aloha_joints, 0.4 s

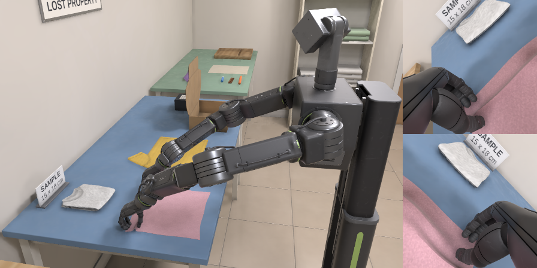R joints 67 10 -94 52 41 -49 65, 665 -51 13, 0 0 -100, 100 -2 0, 17, tips 13 23 105, 18 52 106, 4 53 106, -10 55 102, -23 59 92. L joints 82 24 -123 63 56 -31 71, 661 172 13, 0 0 -100, -100 2 0, 22, tips 12 -20 105, 18 -55 106, 4 -55 105, -10 -56 102, -23 -57 92. Torso joints 753. Base. Camera 247 1091 821, 16 -89 -42, -98 -17 -1
[1.427, 0.415, -2.146, 1.099, 0.977, -0.541, 1.244, 0.27, 0.012, -0.020, 0.105, 0.018, -0.055, 0.106, 0.004, -0.055, 0.105, -0.010, -0.056, 0.102, -0.023, -0.057, 0.092, 1.176, 0.177, -1.636, 0.912, 0.712, -0.848, 1.135, 0.21, 0.013, 0.023, 0.105, 0.018, 0.052, 0.106, 0.004, 0.053, 0.106, -0.010, 0.055, 0.102, -0.023, 0.059, 0.092, 0.753, 0.000, 0.000, 0.000]

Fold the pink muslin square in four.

[1.424, 0.427, -2.143, 1.125, 0.938, -0.549, 1.279, 0.06, 0.012, -0.029, 0.104, 0.018, -0.045, 0.106, 0.004, -0.047, 0.105, -0.010, -0.047, 0.102, -0.023, -0.049, 0.092, 1.172, 0.190, -1.637, 0.943, 0.702, -0.862, 1.151, 0.00, 0.013, 0.031, 0.105, 0.018, 0.042, 0.105, 0.004, 0.044, 0.106, -0.010, 0.045, 0.102, -0.023, 0.049, 0.092, 0.753, 0.000, 0.000, 0.000]
